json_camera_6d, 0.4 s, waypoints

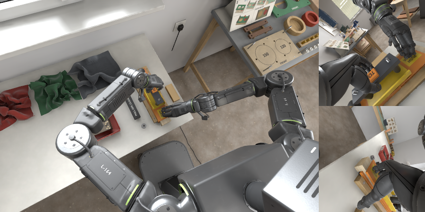R 66 25 858, -35 -8 93, -86 41 -29, 81, tips 12 -10 103, 18 91 103, 3 90 105, -11 90 102, -24 88 86. L -27 -79 815, -13 27 95, -92 32 -22, 41, tips 12 -12 104, 17 -65 105, 3 -66 106, -10 -66 102, -23 -68 92. Base. Camera 866, 15 -27 -95
{"right": {"position": [0.066, 0.025, 0.858], "rotation": [0.363, 0.907, 0.212, -0.864, 0.413, -0.289], "gripper": 0.081, "thumb": [0.012, -0.010, 0.103], "index": [0.018, 0.091, 0.103], "middle": [0.003, 0.090, 0.105], "ring": [-0.011, 0.090, 0.102], "little": [-0.024, 0.088, 0.086]}, "left": {"position": [-0.027, -0.079, 0.815], "rotation": [0.369, 0.906, -0.207, -0.920, 0.325, -0.219], "gripper": 0.041, "thumb": [0.012, -0.012, 0.104], "index": [0.017, -0.065, 0.105], "middle": [0.003, -0.066, 0.106], "ring": [-0.010, -0.066, 0.102], "little": [-0.023, -0.068, 0.092]}, "base": [0.000, 0.000, 0.000]}

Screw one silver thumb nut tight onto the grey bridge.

{"right": {"position": [0.065, 0.027, 0.864], "rotation": [0.379, 0.901, 0.212, -0.867, 0.426, -0.259], "gripper": 0.081, "thumb": [0.012, -0.011, 0.104], "index": [0.027, 0.091, 0.102], "middle": [0.003, 0.090, 0.104], "ring": [-0.011, 0.090, 0.102], "little": [-0.024, 0.087, 0.086]}, "left": {"position": [-0.031, -0.086, 0.785], "rotation": [0.377, 0.903, -0.206, -0.917, 0.332, -0.221], "gripper": 0.040, "thumb": [0.012, -0.013, 0.104], "index": [0.017, -0.065, 0.105], "middle": [0.004, -0.066, 0.106], "ring": [-0.010, -0.066, 0.102], "little": [-0.023, -0.068, 0.092]}, "base": [0.000, 0.000, 0.000]}
